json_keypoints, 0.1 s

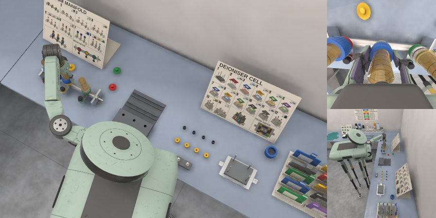R 589 502 111, 0 0 -100, -15 -99 0, 55. Base. Camera -153 -246 1771, 38 12 -92, 25 -97 -2
{"arm": {"points": [589.2, 502.4, 230.9, 594.8, 539.3, 110.9, 583.4, 465.3, 111.0]}, "base": [0.0, 0.0, 0.000]}

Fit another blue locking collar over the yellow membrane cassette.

{"arm": {"points": [589.2, 502.4, 228.9, 597.7, 533.8, 108.9, 580.5, 470.9, 109.0]}, "base": [0.0, 0.1, 0.000]}
